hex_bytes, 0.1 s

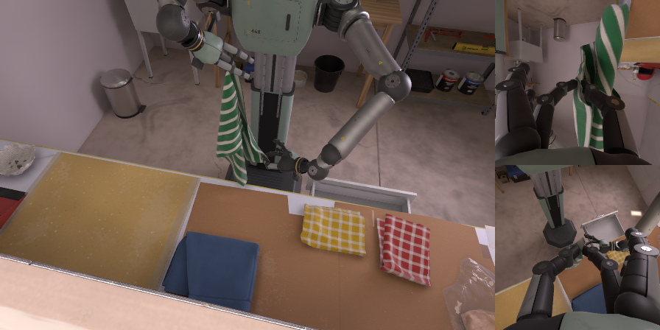R -59 541 789, 47 76 45, 82 -19 -54, 0, tips 0 -5 144, 23 78 145, 0 7 149, -23 87 141. L 82 961 776, -73 40 56, -60 1 -80, 0, tips 0 10 146, 23 -78 145, 0 -7 148, -23 -78 145. Base. Camera 1979, 0 79 61, 100 -1 0

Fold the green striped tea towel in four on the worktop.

7F77CB8037AF7EA864FF48008008008008008008008008008008008007F07E67C37CA82F7D7FFB800800800800800800800800800800800800800800800
